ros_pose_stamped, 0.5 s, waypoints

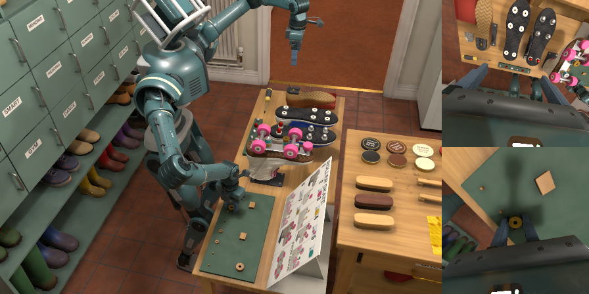R 307 -275 16, 0 0 -100, 93 -36 0, 30. L 472 223 435, 0 0 -100, 0 -100 0, 110. Base. Camera 624 -1265 1257, -24 71 -66, 96 27 -7
right_pose: {position: {x: 0.3067, y: -0.2750, z: 0.0163}, orientation: {x: 0.823, y: 0.567, z: -0.001, w: 0.000}}
right_gripper: {position: 0.0299}
left_pose: {position: {x: 0.4725, y: 0.2225, z: 0.4346}, orientation: {x: -1.000, y: 0.000, z: 0.000, w: 0.000}}
left_gripper: {position: 0.1100}
base: {forward: 0.0000, left: 0.0000, turn_left: 0.000}

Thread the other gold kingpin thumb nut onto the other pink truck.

right_pose: {position: {x: 0.3067, y: -0.2751, z: 0.0282}, orientation: {x: 0.823, y: 0.567, z: -0.001, w: 0.000}}
right_gripper: {position: 0.0004}
base: {forward: -0.0003, left: 0.0000, turn_left: 0.000}
